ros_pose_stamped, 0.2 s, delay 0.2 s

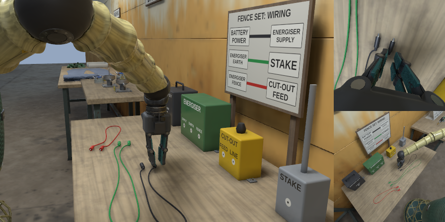R 654 -277 863, 0 -1 -100, 99 -13 0, 19. Base. Camera 337 -1139 1235, 37 90 -23, 93 -38 0
pose: {position: {x: 0.6540, y: -0.2775, z: 0.8631}, orientation: {x: 0.751, y: 0.660, z: -0.004, w: 0.001}}
gripper: {position: 0.0190}
base: {forward: 0.0000, left: 0.0000, turn_left: 0.000}

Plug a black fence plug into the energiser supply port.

pose: {position: {x: 0.6512, y: -0.2773, z: 0.8398}, orientation: {x: 0.751, y: 0.660, z: 0.000, w: -0.001}}
